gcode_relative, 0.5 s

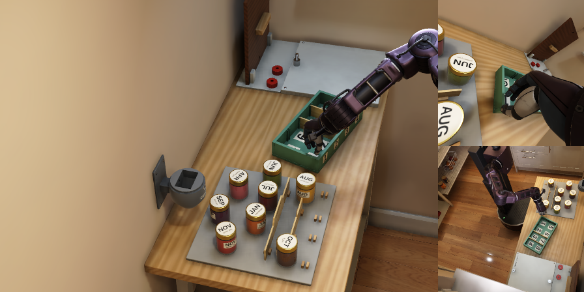R 522 -243 108, -2 1 -100, 80 -60 -2, 17, tips 13 24 104, 18 54 106, 3 53 105, -11 55 102, -23 56 92. Base. Camera 37 1151 1417, 37 -66 -66, -89 -45 -4

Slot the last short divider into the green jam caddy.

G91 G1 X-12.1 Y62.5 Z5.1 A-0.1 B-0.5 C20.4 S16.9
